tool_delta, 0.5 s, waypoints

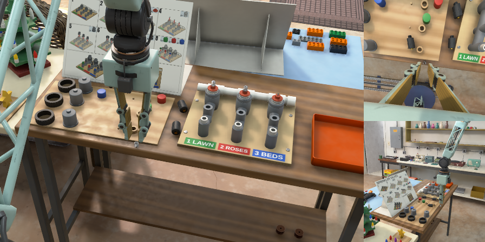R -106 799 929, 0 100 0, 97 0 -23, 26. Base. Camera 1662, 2 63 77, 100 -3 0

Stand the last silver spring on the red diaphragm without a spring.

R500500502500500500500 B500500500
